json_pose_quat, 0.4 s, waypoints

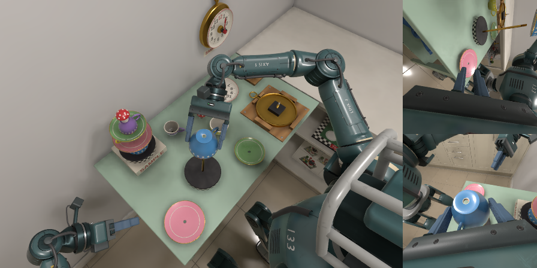R 432 -6 1041, -36 68 -63, 88 48 1, 83. L 445 277 920, -29 -76 -59, -52 -39 76, 18. Base. Camera 229 232 1608, 34 -38 -86, -73 -68 1
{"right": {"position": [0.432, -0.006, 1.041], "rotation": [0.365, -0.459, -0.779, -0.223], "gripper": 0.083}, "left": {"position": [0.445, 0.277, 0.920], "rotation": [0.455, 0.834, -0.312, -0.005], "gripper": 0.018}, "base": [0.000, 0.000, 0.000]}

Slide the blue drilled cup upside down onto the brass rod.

{"right": {"gripper": 0.074}, "left": {"position": [0.402, 0.244, 0.853], "rotation": [0.464, 0.836, -0.259, -0.137]}}
